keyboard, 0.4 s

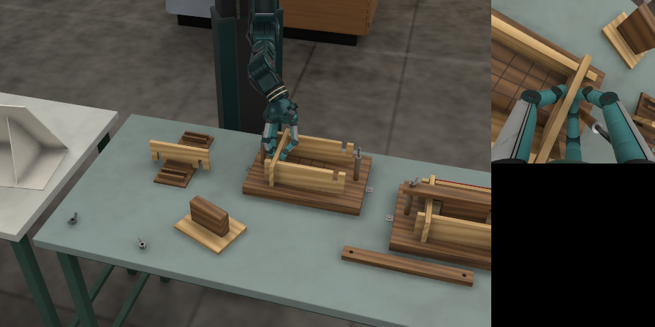R 55 1044 1295, -15 84 -52, -95 2 30, 6, tips 0 -18 153, 7 4 149, -7 4 149. Base. Camera 1133, -2 64 77, 100 3 0

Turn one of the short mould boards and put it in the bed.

> f1 x6 thumb 0 -36 24 index 8 19 10 middle -9 19 10
